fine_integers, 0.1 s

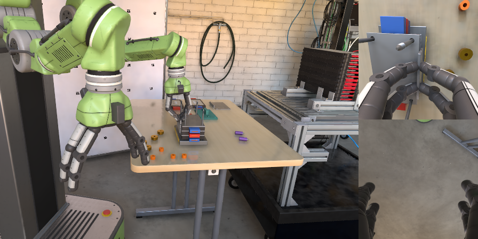R 411 -423 840, 0 0 -100, 61 79 0, 126, tips 18 -74 147, 18 74 147, -18 74 147, -18 -74 147. L 468 78 782, 11 3 -99, -95 -30 -12, 0, tips 19 7 146, 18 -6 146, -18 -7 146, -18 7 146. Base. Camera 606 -847 1099, -14 93 -33, 98 17 5
41052,-42313,83963,10196,29714,-7,12610,1842,-7384,14667,1842,7366,14673,-1842,7366,14673,-1842,-7366,14673,46812,7828,78159,-24535,18022,-1107,0,1854,736,14550,1842,-623,14597,-1842,-671,14582,-1842,700,14615,0,0,0

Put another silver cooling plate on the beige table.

41051,-42332,83950,10196,29716,-5,12610,1842,-7381,14669,1842,7362,14675,-1842,7362,14675,-1842,-7362,14675,46757,7758,78502,-24523,18029,-1093,0,1855,-1438,13273,1842,2558,12421,-1842,2533,12469,-1842,-2670,12432,9,5,0
